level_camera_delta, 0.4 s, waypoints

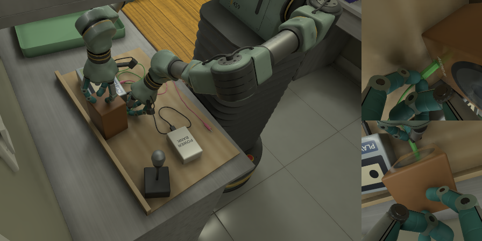R -174 639 576, -4 100 -1, -20 -2 -98, 35, tips 0 28 102, 13 8 147, -25 21 149. L -111 765 625, -51 85 -10, -58 -43 -69, 15, tips 0 -28 101, 7 -6 144, -7 -4 143. Base. Camera 1578, 8 79 61, 100 -10 0

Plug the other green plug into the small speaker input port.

R506515505502500496504i500501500m496503503 L483494481498498504505t500500500i480510486m519508486 B500500500
